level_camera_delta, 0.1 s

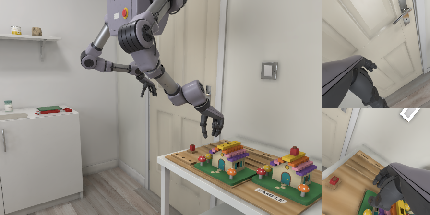R 214 307 1021, 1 100 0, 87 -1 50, 32, tips 15 23 125, 23 70 125, 5 71 125, -11 40 66, -27 38 59. L -86 240 1736, -1 100 0, -80 0 -60, 96, tips 15 12 123, 26 -105 124, 5 -106 125, -16 -106 122, -40 -102 103. Base. Camera 1237, 0 18 98, 100 -1 0

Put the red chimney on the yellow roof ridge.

R493504514500471500499t500500500i500500500m500499500r500500500l500500500 L500500500 B500500500
